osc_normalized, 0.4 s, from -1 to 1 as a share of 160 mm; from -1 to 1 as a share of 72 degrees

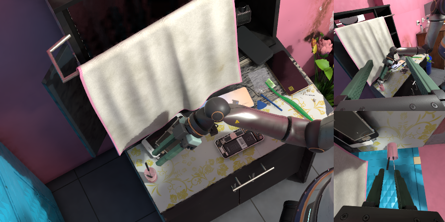R 562 -114 100, 62 54 -56, -59 80 12, 24. L 403 156 350, 5 -100 -7, -97 -3 -24, 80. Camera 221 357 1518, 23 -39 -89, -95 -29 -12

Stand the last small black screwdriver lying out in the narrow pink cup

[-0.169, -0.146, 0.359, 0.002, 0.004, 0.005, -0.94, 0.000, 0.000, 0.000, 0.000, 0.000, 0.000, -1.00]
